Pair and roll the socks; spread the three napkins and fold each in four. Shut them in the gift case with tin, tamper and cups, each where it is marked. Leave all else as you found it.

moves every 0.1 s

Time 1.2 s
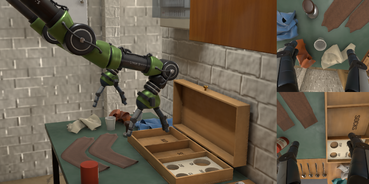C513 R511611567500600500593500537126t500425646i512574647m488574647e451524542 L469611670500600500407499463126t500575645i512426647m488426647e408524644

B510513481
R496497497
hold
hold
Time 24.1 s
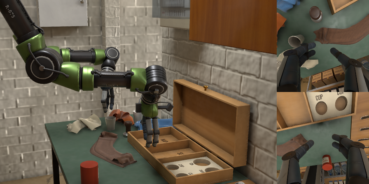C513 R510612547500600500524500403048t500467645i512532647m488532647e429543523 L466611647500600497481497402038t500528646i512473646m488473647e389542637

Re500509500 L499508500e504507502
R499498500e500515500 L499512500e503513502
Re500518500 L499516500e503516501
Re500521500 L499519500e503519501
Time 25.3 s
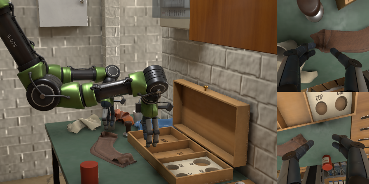C513 R510612547500600500524500403048t500467645i512532647m488532647e429564522 L466632647500600497481497402038t500528646i512473646m488473647e389562637

Re504516501 L499516500e502516501
Re503512500 L499513500e503512501
R499500500 L498509500e503508501
Le503504501
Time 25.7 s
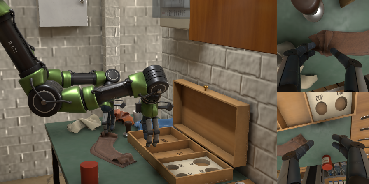C513 R510612547500600500524500403048t500467645i512532647m488532647e429568523 L466637647500600497481497402038t500528646i512473646m488473647e389568637

hold
hold
L500505499499500500500
L500510498
L500513498
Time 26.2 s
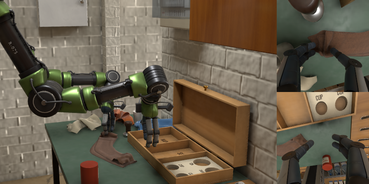C513 R510612547500600500524500403048t500467645i512532647m488532647e429569523 L466638647499600496481496402038t500528646i512473646m488473647e390568637

L500512499
L499509500
L499506500500500500500
hold
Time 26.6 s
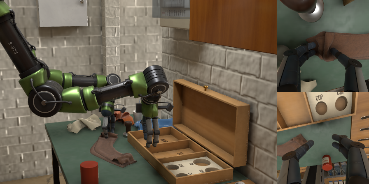C513 R510612547500600500524500403048t500467645i512532647m488532647e429569523 L466642647499600496481496402038t500528646i512473646m488473647e391567637

hold
hold
L499501499t500496500i500504500m500504500
L498501498t500495500m500505500
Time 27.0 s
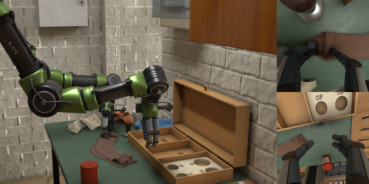C513 R510612547500600500524500403048t500467645i512532647m488532647e429569523 L466642647499600496481496402036t500527646i512475646m488474647e391567637

L498501497501500500500t500495500i500505500m500505500
L498501496t500495500i500504500m500505500
L498501496t500495500i500504500m500505500
L498501496501500500500t500495500i500504500m500505500
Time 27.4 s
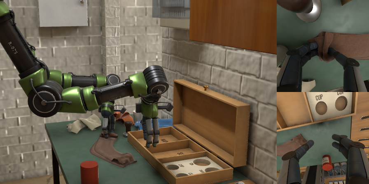C513 R510612547500600500524500403048t500467645i512532647m488532647e429569523 L466642646499600497481497402025t500522646i512479646m488480647e390567637

L498501497t500495500i500504500m500505500
L498501497502500500500t500495500i500504500m500505500
L498501497t500495500i500504500m500505500
L498501497t500495500i500504500m500505500
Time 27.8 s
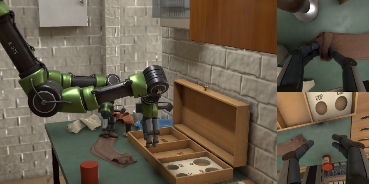C513 R510612547500600500524500403048t500467645i512532647m488532647e429569523 L466642645499600498480498402015t500517645i512484646m488485647e390568636

L498502497t500495500i500504500m500505500
L498502497501499499500t500495500i500505500m500505500
Lt500495500m500505500
Lt500495500i500505500m500506500
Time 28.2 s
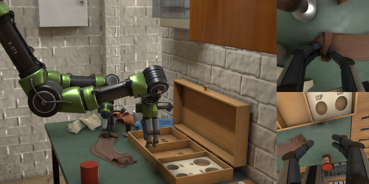C513 R510612547500600500524500403048t500467645i512532647m488532647e429569523 L466642644500600499481499402007t500512646i512487647m488489647e389568635

L498502500501500500500t500501500i500505500m500506500
Lt500501500i500506500m500507499
Li500507500m500508499
Li500507499m500508499
Li500508499
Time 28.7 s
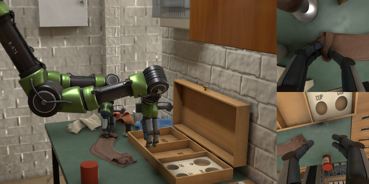C513 R510612547500600500524500403048t500467645i512532647m488532647e429569523 L466642644500600500481500402005t500515646i512492648m488494649e389568635

Li500508498m500504498
Lt500494498i500507497m500508496
Lt500484493i500513493m500515492
Lt500476488i500519490m500522489
Lt500474487i500521489m500523488
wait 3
L498499499502500500500
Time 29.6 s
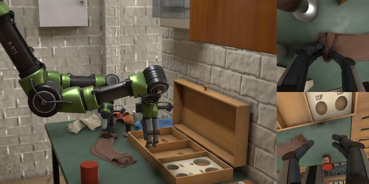C513 R510612547500600500524500403048t500467645i512532647m488532647e429569523 L466642644500600500481500402003t500514645i512494647m488495648e389568635

L497495498504500499500
L497491497507500499500
L497487495511500498500
L498486493513500497500
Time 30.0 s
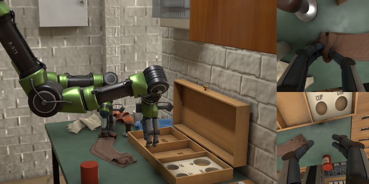C513 R510612547500600500524500403048t500467645i512532647m488532647e429569523 L465639643501600509481509402003t500514645i512494647m488495648e386570633

L498487492515500497500
L497489491515500497500
L497491490515500497500
L497495491513500497500
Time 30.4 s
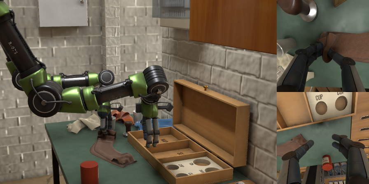C513 R510612547500600500524500403048t500467645i512532647m488532647e429569523 L465636640505596526482526405002t500513645i512494647m488494648e381572628

L498497492510500498500
L498498495506500499500
hold
hold
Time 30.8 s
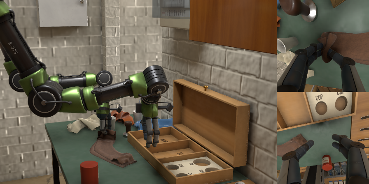C513 R510612547500600500524500403048t500467645i512532647m488532647e429569523 L465635639506594533482533407002t500513645i512493647m488494648e378573626

L499500500
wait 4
L499500500
hold
hold
L499500501
hold
hold
L499499500
hold
hold
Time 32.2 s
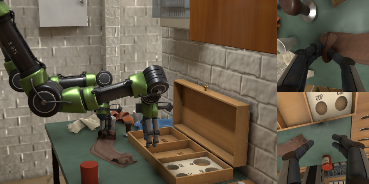C513 R510612547500600500524500403048t500467645i512532647m488532647e429569523 L465635639506594533482533407001t500512645i512494647m488494648e379573626

hold
hold
hold
hold
hold
hold
Lt500477488
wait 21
L499500498503500499500
L498500495506500499500
L497500491510500498500
L496500488514500497500
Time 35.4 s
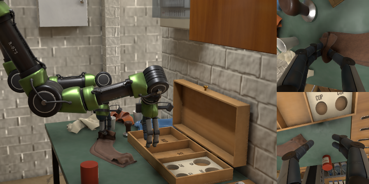C513 R510612547500600500524500403048t500467645i512532647m488532647e429569523 L465635638507592538483539409001t500512645i512494647m488494648e377573625

L496501485516500496500
L496502483516500496500
L496505483516500497500
L495508483515501497500
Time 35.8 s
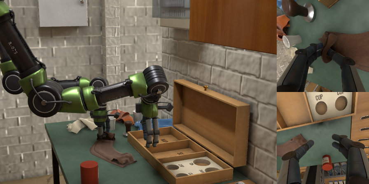C513 R510612547500600500524500403048t500467645i512532647m488532647e429569523 L464636633510583555484556418001t500512644i512493648m488494648e374574621

L496509485513500497500
L496508488510500498500
hold
hold
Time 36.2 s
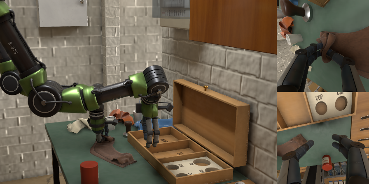C513 R510612547500600500524500403048t500467645i512532647m488532647e429569523 L463639629512575565486566426001t500512644i512493648m488494648e373575619

L499500499
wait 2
Lt500481490i500518490m500520489
Lt500494497i500503496m500504495
Lt500510501i500487499m500487498
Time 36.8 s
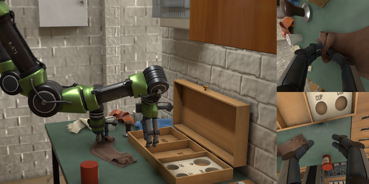C513 R510612547500600500524500403048t500467645i512532647m488532647e429569523 L463639628512575565486566427003t500512644i512491647m488492648e373575619

Lt500516502i500482499m500481499
Lt500518502i500481499m500480499
Lt500510501i500488500m500487500
Lt500507501i500496500m500495500
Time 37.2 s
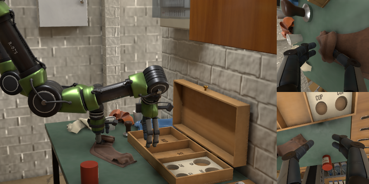C513 R510612547500600500524500403048t500467645i512532647m488532647e429569523 L463639628512575565486566427034t500524645i512473646m488473646e373574619

Lt500506501
Lm500501500
Lt500507501
L499500501
L499499502t500507501
L499499503t500507501
L499499503t500507502
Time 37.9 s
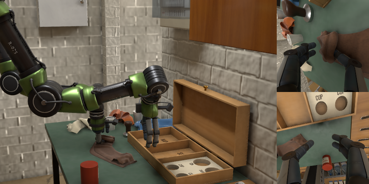C513 R510612547500600500524500403048t500467645i512532647m488532647e429569523 L463638629512575565486566426036t500527645i512474646m488474646e374574619

L499498503
L499498503
L498499501499500500500
L497499496497500500500
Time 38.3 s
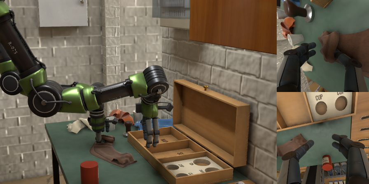C513 R510612547500600500524500403048t500467645i512532647m488532647e429569523 L463637629512575565485566426039t500529646i512474646m488474646e373575619

L497498490493500501500
L496496485489500502500t500502500
L496494486485500503500
L498491492482500503500t500501500
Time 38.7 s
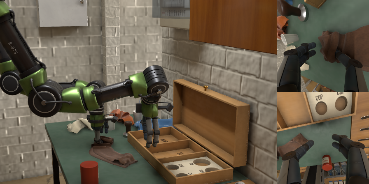C513 R510612547500600500524500403048t500467645i512532647m488532647e429569523 L462636625510583554484555418040t500531646i512474646m488474646e373575619

L499488498481500504500t500498500
L500486502480500504500t500496499
L499486503480500504500
L499488503480500504500
